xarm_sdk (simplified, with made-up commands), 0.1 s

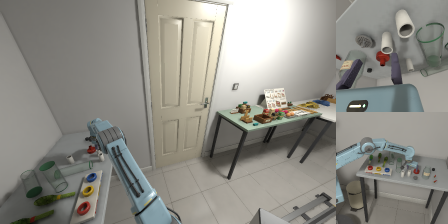R 761 -141 954, 20 12 -97, -54 84 0, 72. Base. Camera -11 107 1541, 49 -76 -43, -84 -54 0
arm.set_servo_cartesian([760.5, -140.5, 954.2, -179.9, 13.5, -147.4])
arm.set_gripper_position(850)
base.move(0.0, 0.0, 0.0)

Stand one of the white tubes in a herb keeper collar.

arm.set_servo_cartesian([759.7, -139.1, 953.1, -179.9, 13.5, -147.4])
